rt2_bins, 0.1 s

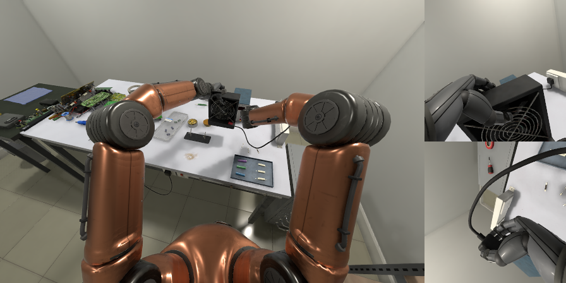R 600 -335 1029, 64 -71 30, 13 -28 -95, 30, tips 13 17 104, 18 60 105, 3 59 105, -10 58 102. L 680 -85 1040, 20 -54 -82, -94 14 -33, 47, tips 13 -8 105, 18 -67 105, 3 -68 105, -11 -69 102. Camera 60 -4 1410, 67 -3 -74, -4 -100 0

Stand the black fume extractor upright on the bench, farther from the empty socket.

0 131 121 129 136 117 124 207 128 128 128 128 128 128 128 128 128 128 128 128 123 133 128 128 128 127 153 128 128 128 128 128 128 128 128 128 128 128 128
